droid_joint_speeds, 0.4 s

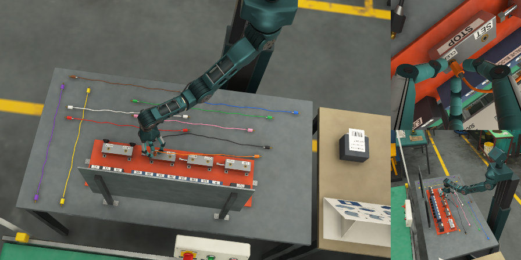R joints 50 45 54 -8 -101 -82, 473 -377 72, 45 26 -85, 73 43 53, 27, tips 0 -23 153, 18 10 153, -18 11 153. Torso joints 727. Base. Camera 1121 -225 1927, -39 1 -92, -12 99 6

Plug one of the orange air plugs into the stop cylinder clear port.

[-0.21, 0.10, -0.14, -0.42, -0.08, 0.13, 0.79, 0.000, 0.003, 0.001, 0.000, 0.000, 0.000, 0.000, 0.000, 0.000, 0.000, 0.000, 0.000, 0.000]
